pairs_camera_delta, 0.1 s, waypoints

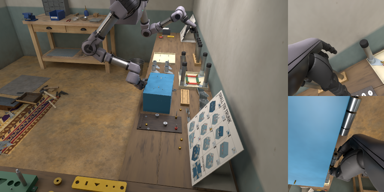R 18 -111 1476, 55 -43 72, -24 74 62, 3, tips 15 33 125, 21 57 126, 5 45 62, -12 43 56, -28 40 51. L 407 -519 1706, 5 84 54, -100 1 7, 72, tips 15 12 123, 26 -105 124, 5 -44 75, -11 -40 66, -27 -37 60. Base. Camera 1623, 0 -84 -55

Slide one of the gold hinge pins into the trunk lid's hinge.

R: position x=+0 y=+0 z=+0 rotation rx=+0.7 ry=+0.1 rz=-0.1 grip=+1 thumb thumb_x=+0 thumb_y=-1 thumb_z=+0 index index_x=+0 index_y=+1 index_z=+0 middle middle_x=+0 middle_y=+0 middle_z=+0 ring ring_x=+0 ring_y=-1 ring_z=+0 little little_x=+0 little_y=+0 little_z=+0 | L: position x=+0 y=+0 z=+0 rotation rx=-0.3 ry=+0.1 rz=+0.1 grip=-1 thumb thumb_x=+1 thumb_y=+0 thumb_z=+0 index index_x=+0 index_y=+1 index_z=+1 middle middle_x=+0 middle_y=+0 middle_z=+0 ring ring_x=+0 ring_y=+0 ring_z=+0 little little_x=+0 little_y=+0 little_z=+0 | base forward=+0 left=+0 turn_left=+0.0
